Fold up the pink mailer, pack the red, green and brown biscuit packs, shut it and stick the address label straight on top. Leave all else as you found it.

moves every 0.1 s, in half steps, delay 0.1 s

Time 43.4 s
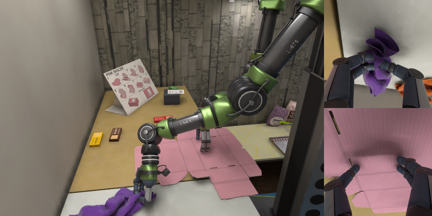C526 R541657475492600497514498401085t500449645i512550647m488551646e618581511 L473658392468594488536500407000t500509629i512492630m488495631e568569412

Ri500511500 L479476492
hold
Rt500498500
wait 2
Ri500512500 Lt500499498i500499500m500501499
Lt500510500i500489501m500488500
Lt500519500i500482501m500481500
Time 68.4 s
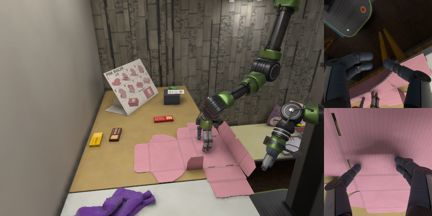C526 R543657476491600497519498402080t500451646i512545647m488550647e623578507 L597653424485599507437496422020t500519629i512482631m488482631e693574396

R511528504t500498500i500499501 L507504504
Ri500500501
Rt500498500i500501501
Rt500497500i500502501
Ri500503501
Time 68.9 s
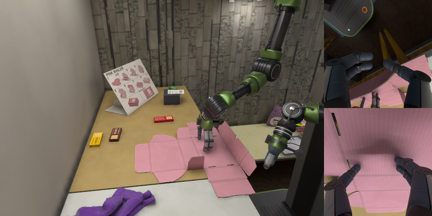C526 R544657476491600496521498402080t500450646i512545646m488550647e624578507 L599653426485599506439496421020t500519629i512482631m488482631e693574394

Rt500497500i500505501
Rt500496500i500506501 L491508494500504500500
Ri500507501 L458526477500514500500
Ri500508502 L430538463500522500500
Rt500495500i500509501 L424538462500520500500
Ri500510501 L433528470
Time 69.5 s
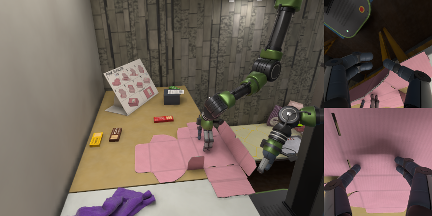C526 R544657476491600497521498402080t500450645i512545646m488550647e624578507 L592657422486599508433496426020t500519629i512482631m488482631e692575399

Rt500494500i500511501 L438518475
Ri500512501 L435510479502500498500
Ri500513501 L431508486508498489500
Rt500493500i500514501 L431504496519492479500
Ri500515501 L443500509533482466500
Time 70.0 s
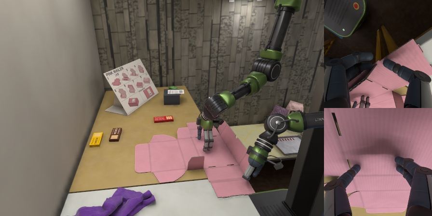C526 R544657476491600496521498402081t500450645i512546646m488550647e624578507 L579660418489599511431500428020t500519629i512482631m488482631e682579408

Rt500493499i500515500 L458494518547472459500
Ri500516500 L472492525551464461500
Ri500517500 L482490527547462469500
Rt500496500i500517500 L490492529542462474500
Ri500518500 L492494529539460477500
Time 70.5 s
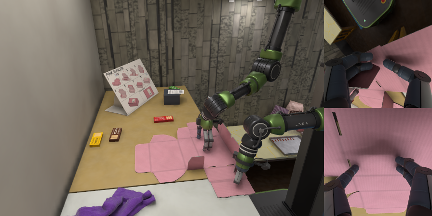C526 R544657476492600496521498402085t500446645i512547646m488550647e624578507 L572659423506593537448535422020t500519629i512482631m488482631e664581413

Rt500497500i500519499 L492496529537458481500
Rt500498501i500520499 L490496531532454484500
Ri500520499 L489498533529454488500
Rt500499501i500518499 L487498536527452489500
L485500546524448491500
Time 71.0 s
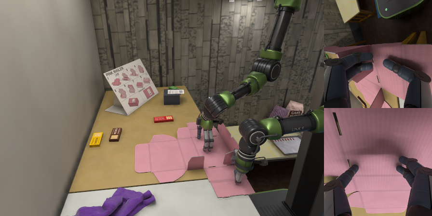C526 R544657476491600497522499402090t500446645i512557646m488550647e624578507 L570657430501579562481561423019t500519629i512482631m488483630e659581413

Ri500509499 L485500554520450492500
Rt500501500i500507499 L496502560515464489500
Ri500505500 L510502561507482485500
Ri500504500 L523502556504494482500i500498500
Rt500502501i500502501 L531502547504498482500i500498501
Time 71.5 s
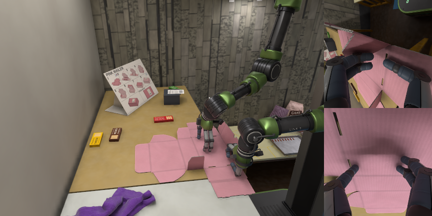C526 R544657476491600497522499402091t500446645i512558646m488550647e624578507 L568656442490572569506570428019t500519629i512483630m488482631e659581413

Ri500500501 L536502536503500484500
Rt500503501i500499501 L534502523503500486500i500498501
Ri500497501 L525502515
Rt500504501i500496501 L519502508
Ri500494501
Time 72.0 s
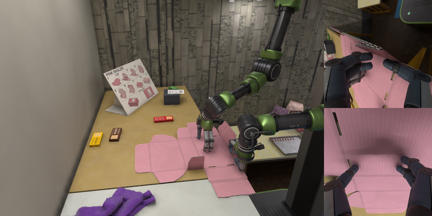C526 R544657476491600497522499402091t500446645i512558646m488550647e624578507 L574656448496571570513570429020t500519629i512481631m488482631e659581413

Rt500505501i500493502 L505504497500500500500i500501500
Rt500506501i500491502 L485504485499500506500
Ri500490502 L463504470500500512500t500501501
Rt500507501i500489502 L441502457498500518500
Ri500487502 L431500447498500518500t500501500
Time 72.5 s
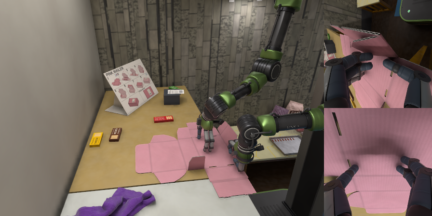C526 R544657476491600497522499403091t500446645i512558646m488550647e624578507 L572656447495572570511570429019t500519629i512482631m488482631e659581413

Rt500508501i500486502 L431496437497500516500
Ri500484502 L441494429498500512500
Rt500509501i500483502 L456488424
Rt500510501i500481502 L471482421500500502500
Ri500480502 L480476416500500498500
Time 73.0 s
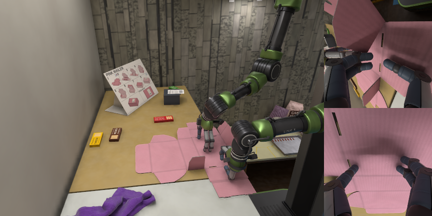C526 R544657476491600497522499403091t500445645i512558646m488550647e624578507 L559654433488571569504570429020t500520629i512482631m488482631e651581412

Rt500511501i500479502 L483472415
Ri500477502 L485474422501500496500
Rt500512502i500476502 L488480436
Rt500513501i500475501 L494488460
Ri500474501
